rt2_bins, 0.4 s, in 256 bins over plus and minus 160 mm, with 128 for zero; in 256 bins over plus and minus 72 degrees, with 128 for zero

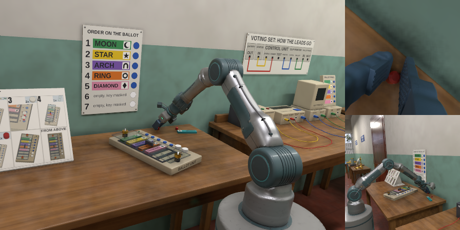R 842 66 20, 65 21 -73, 49 -85 19, 15. Base. Camera -601 685 551, 86 -42 -28, -41 -91 10

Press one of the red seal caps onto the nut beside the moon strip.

0 128 128 137 128 128 128 255 128 128 128
